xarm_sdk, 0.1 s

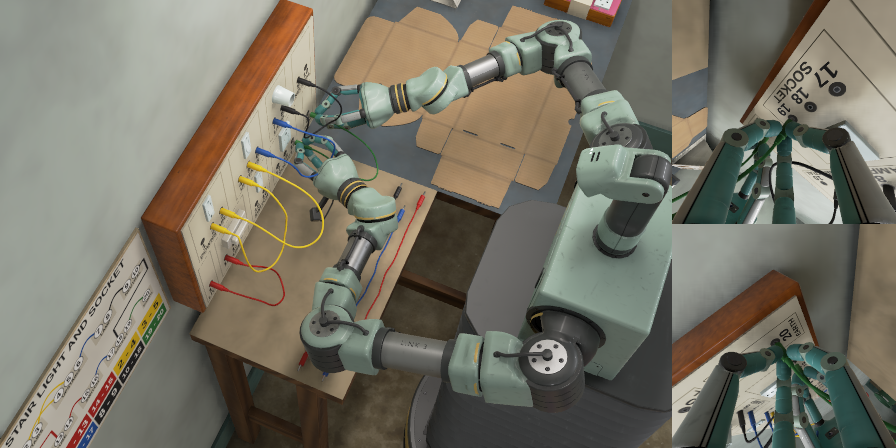R 629 -207 202, 84 47 -26, -54 73 -42, 5, tips 0 -10 146, 11 6 146, -8 5 146. L 628 -124 201, 86 -48 -18, 52 80 29, 5, tips 0 10 145, 10 -5 147, -8 -4 146. Base. Camera 155 766 1660, 20 -45 -87, -91 -41 0
right.set_servo_cartesian([628.7, -206.5, 202.3, -121.9, 60.0, -89.5])
right.set_gripper_position(33)
right.move_thumb(0.0, -10.2, 145.6)
right.move_index(11.0, 6.0, 146.4)
right.move_middle(-8.3, 4.6, 146.1)
left.set_servo_cartesian([628.1, -123.7, 201.3, 121.6, 69.8, 90.6])
left.set_gripper_position(30)
left.move_thumb(0.0, 10.5, 145.0)
left.move_index(10.4, -5.5, 146.5)
left.move_middle(-8.3, -4.3, 145.9)
base.move(0.0, 0.0, 0.0)

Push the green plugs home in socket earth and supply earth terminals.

right.set_servo_cartesian([633.1, -206.2, 201.8, -122.1, 60.0, -89.6])
right.set_gripper_position(148)
right.move_thumb(0.0, 13.0, 130.8)
right.move_index(-21.0, -12.1, 120.4)
right.move_middle(20.1, -11.9, 120.7)
left.set_servo_cartesian([632.5, -124.1, 200.8, 122.0, 69.8, 90.7])
left.set_gripper_position(150)
left.move_thumb(0.0, -12.8, 129.6)
left.move_index(-21.4, 12.6, 119.6)
left.move_middle(21.6, 11.8, 120.0)
